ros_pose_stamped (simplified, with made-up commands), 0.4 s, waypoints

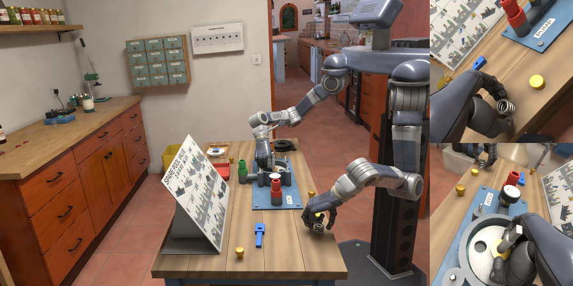R 443 -106 48, -26 13 -96, 50 86 -2, 18, tips 16 23 107, 18 69 108, 6 45 63, -10 43 56, -22 42 51. L 447 285 20, 1 0 -100, -82 57 -1, 38, tips 15 -21 124, 24 -73 126, 6 -73 126, -10 -40 66, -22 -39 59. Base. Camera 923 1073 659, -18 -92 -34, -97 23 -10
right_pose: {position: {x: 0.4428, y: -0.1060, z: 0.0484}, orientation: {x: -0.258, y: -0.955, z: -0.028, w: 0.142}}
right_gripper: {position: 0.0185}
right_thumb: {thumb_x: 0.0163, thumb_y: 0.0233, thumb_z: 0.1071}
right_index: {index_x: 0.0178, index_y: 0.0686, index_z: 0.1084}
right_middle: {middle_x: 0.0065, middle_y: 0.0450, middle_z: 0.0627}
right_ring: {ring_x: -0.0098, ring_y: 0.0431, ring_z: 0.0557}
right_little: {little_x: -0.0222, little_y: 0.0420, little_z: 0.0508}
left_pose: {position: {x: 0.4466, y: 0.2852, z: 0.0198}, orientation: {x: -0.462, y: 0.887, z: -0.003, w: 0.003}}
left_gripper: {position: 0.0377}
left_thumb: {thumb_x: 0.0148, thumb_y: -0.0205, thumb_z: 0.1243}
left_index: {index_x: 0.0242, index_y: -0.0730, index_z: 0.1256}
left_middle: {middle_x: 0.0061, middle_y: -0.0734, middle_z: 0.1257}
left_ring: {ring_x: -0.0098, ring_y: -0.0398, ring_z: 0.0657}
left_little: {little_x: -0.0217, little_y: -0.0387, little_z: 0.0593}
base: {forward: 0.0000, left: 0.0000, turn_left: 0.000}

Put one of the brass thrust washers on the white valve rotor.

right_pose: {position: {x: 0.4428, y: -0.1060, z: 0.0485}, orientation: {x: -0.259, y: -0.955, z: -0.028, w: 0.142}}
right_gripper: {position: 0.0181}
right_thumb: {thumb_x: 0.0158, thumb_y: 0.0223, thumb_z: 0.1071}
right_index: {index_x: 0.0178, index_y: 0.0691, index_z: 0.1084}
right_middle: {middle_x: 0.0065, middle_y: 0.0445, middle_z: 0.0633}
right_ring: {ring_x: -0.0099, ring_y: 0.0433, ring_z: 0.0556}
right_little: {little_x: -0.0217, little_y: 0.0412, little_z: 0.0516}
left_pose: {position: {x: 0.4463, y: 0.2856, z: 0.0196}, orientation: {x: -0.462, y: 0.887, z: -0.002, w: 0.004}}
left_gripper: {position: 0.0264}
left_thumb: {thumb_x: 0.0148, thumb_y: -0.0255, thumb_z: 0.1243}
left_index: {index_x: 0.0242, index_y: -0.0670, index_z: 0.1256}
left_middle: {middle_x: 0.0061, middle_y: -0.0674, middle_z: 0.1257}
left_little: {little_x: -0.0215, little_y: -0.0386, little_z: 0.0592}
base: {forward: -0.0003, left: -0.0001, turn_left: 0.000}
